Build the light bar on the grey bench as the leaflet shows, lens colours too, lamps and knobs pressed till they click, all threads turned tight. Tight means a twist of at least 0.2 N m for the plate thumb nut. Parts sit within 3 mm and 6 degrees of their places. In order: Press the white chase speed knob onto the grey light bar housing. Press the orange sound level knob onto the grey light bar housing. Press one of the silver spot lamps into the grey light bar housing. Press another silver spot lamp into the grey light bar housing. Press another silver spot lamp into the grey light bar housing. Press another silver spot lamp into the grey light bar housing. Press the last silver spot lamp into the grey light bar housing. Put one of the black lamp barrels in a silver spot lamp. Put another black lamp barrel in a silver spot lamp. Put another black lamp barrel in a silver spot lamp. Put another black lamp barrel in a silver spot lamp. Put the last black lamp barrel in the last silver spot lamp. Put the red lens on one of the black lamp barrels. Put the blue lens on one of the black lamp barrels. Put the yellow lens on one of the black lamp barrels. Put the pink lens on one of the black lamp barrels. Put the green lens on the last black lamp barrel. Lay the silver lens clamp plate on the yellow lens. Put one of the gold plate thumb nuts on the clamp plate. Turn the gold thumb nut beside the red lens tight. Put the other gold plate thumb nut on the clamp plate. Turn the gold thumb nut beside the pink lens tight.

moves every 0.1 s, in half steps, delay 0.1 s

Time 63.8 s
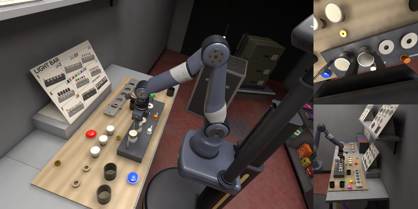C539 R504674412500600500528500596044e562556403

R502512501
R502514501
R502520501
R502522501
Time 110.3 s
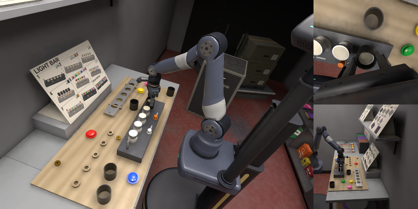C539 R517674463500600500476500597055e565558423

hold
hold
R500500500500500500510
hold
hold
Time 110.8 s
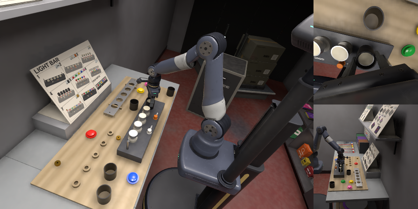C539 R517675463500600500476500597058e565558424

hold
R503490499
R503472499
R502446501
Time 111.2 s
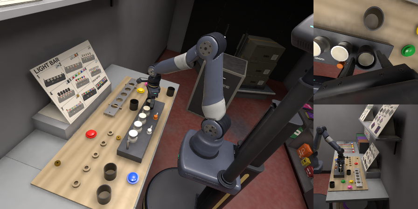C539 R518674463500600500476500597065e565558423

R503420503
R513428519500498500507
R531460544500496500500
R545496566498494499500
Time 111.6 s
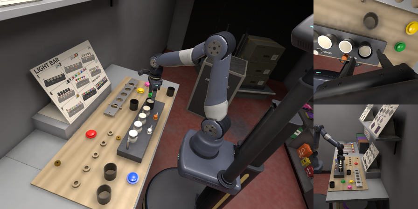C539 R519660465500600500475500597070e572555419

R554516581500494500500
R560528588500494500500
R560530588500492500500
R560532588500492500500
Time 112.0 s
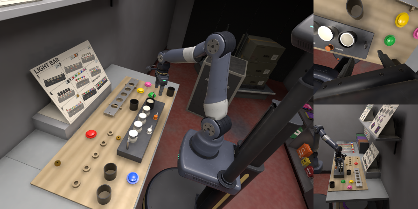C539 R530662481500600500471500596072e573557426

R560532588503492499500
R560532588503492499500
R560530588500494500500
R559530585500494500500
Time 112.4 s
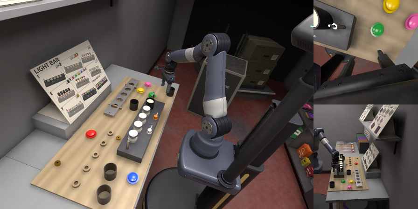C539 R543669501500600500465500594072e574562439

R556528582503492499500
R546524569503494499500
R534516548
R519508526500498500500
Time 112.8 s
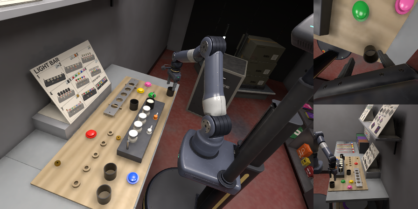C539 R554675518500600500460500592072e577569452

R507502510
hold
hold
hold
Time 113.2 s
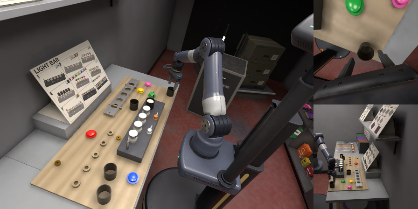C539 R557676522500600499459500591072e578572455

hold
hold
R500500496
hold
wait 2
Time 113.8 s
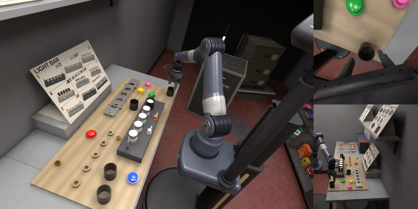C539 R557676521500600500459500591072e578571455

R500512500
R500526500
R499536497
R499538497
R501532498503500499500
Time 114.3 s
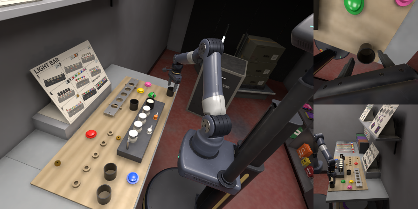C539 R557681521500600499459500591072e577573457

R501522498
R501510498
hold
hold
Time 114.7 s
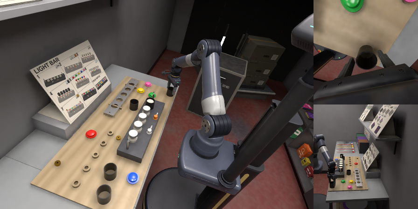C539 R556687521500600500459500591072e576575459

R501500498500500500469
hold
hold
hold
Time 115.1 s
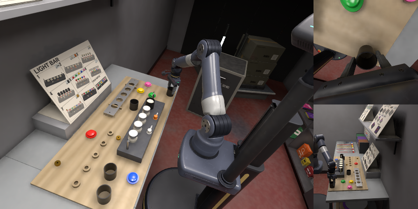C539 R557687521500600500459500591056e576575459

hold
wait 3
R500482500
R500462500
R501432498
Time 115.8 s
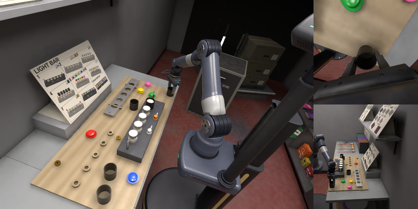C539 R557686521500600500459500591055e576575458

R498412495
R490404483
R480408465
R467430442
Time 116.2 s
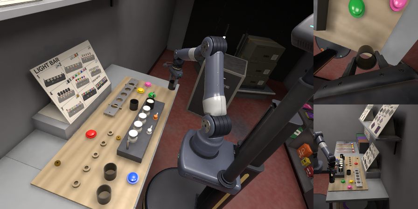C539 R556669520500600501459499591055e578568450

R457450424
R450468415
R449476412
R451482413
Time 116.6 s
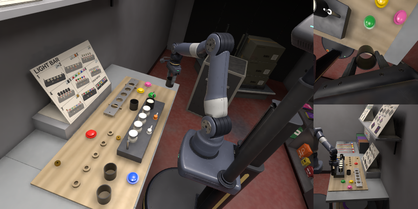C539 R547657505500600501459499591055e578560436

R449482412
R449482412
R449482412
R449480412
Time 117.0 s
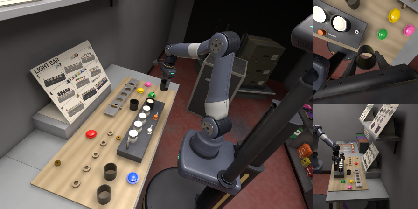C539 R536653486501600501459499591055e577555424

R450482415
R449482414
R449482412
R450490410
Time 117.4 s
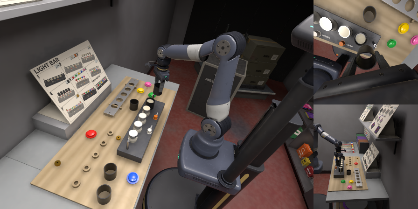C539 R525649467500600501459499591055e578552414

R450504415
R459534434
R474558456
R486556476
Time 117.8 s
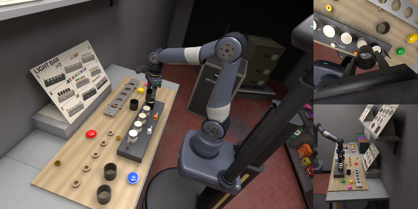C539 R514651449501600501459500591055e577552410

R496536494
R500518500
R502506501
hold
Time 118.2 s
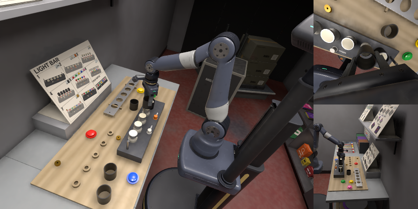C539 R512660446500600500459500591055e572553411

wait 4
R502498501
hold
R502500501
R502500501
hold
hold
hold
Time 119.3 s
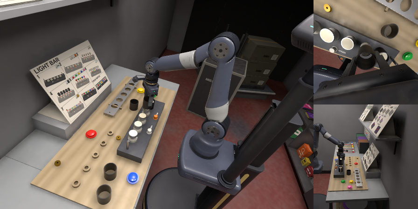C539 R513660446500600500459500591055e572553411

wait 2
R500512500
R501526498
R501534498
R502538501
R502538501
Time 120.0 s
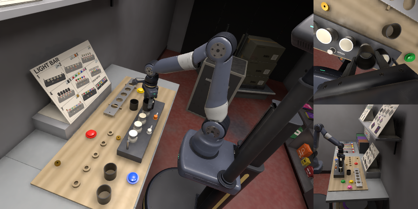C539 R513665446500600500459500591055e570554413

R502532501
R500524500
R503518499
R503514499
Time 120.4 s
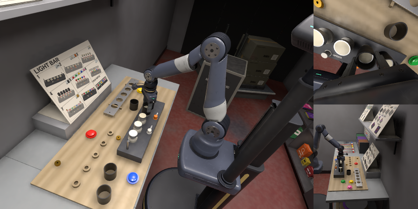C539 R513672446500600500460500591055e565556415

R502512501
hold
hold
hold
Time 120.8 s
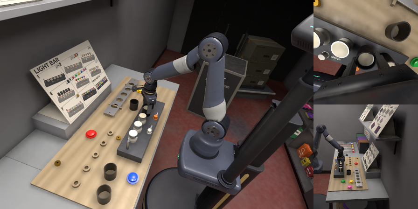C539 R513675446500600500460500591055e564557416

R500500500500500500510
hold
hold
hold
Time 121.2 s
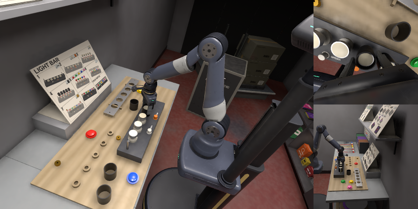C539 R513675446500600500459500591065e564557416

R503492499
R503478499
R502456501
R499434502
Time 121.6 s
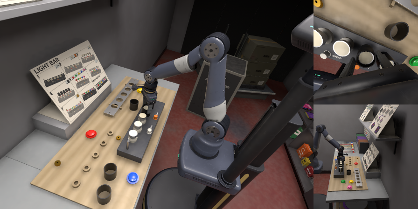C539 R513672446500600500459500591065e565556415

R492436512500500500507
R480460526
R463488545
R449512561
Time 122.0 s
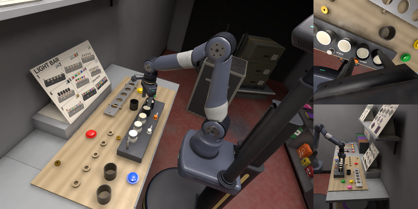C539 R509661450500600500459500591072e570554413

R443528569
R442532573
R450538563
R465548544
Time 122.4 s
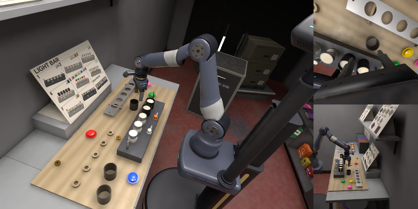C539 R497666465501600500459501591072e557562424

R480548526
R493538510
R499522502501500503500
hold
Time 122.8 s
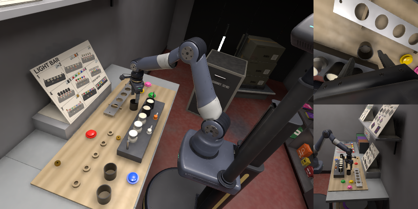C539 R493676470501600500459500591072e549568430

hold
hold
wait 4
R501512498
R501526498
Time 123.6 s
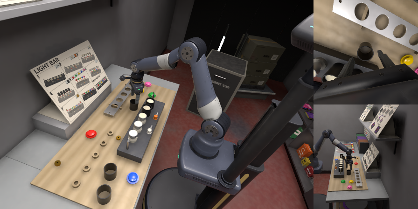C539 R493676470500600500459500591072e549569430

R501538498
R503540499
R503532499
R502522501
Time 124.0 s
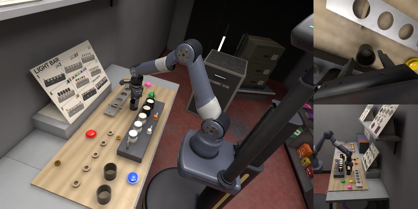C539 R493685469500600500459500591072e546572432

R502512501
hold
hold
R501498498500500500469
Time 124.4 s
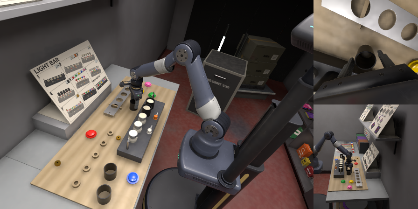C539 R493687469500600500459500591072e545573433

hold
hold
hold
hold
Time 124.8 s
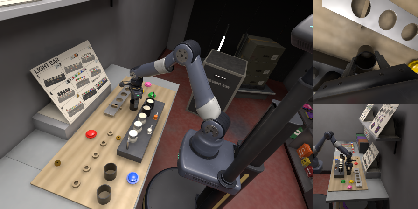C539 R493687469500600500459500591055e545573433

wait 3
R502480501
R502456501
R503424499
R504404491
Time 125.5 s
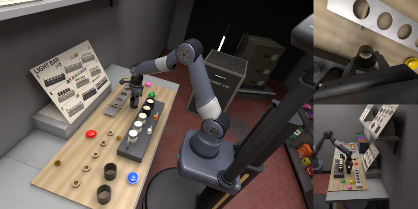C539 R493681469500600500459500591055e547571432

R512398473
R520408450
R529434425
R537456407
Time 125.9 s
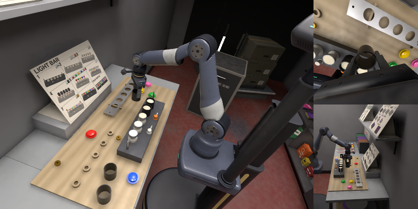C539 R496660461499600500459499591055e557562423

R540470400
R540478400
R537494402
R534512412
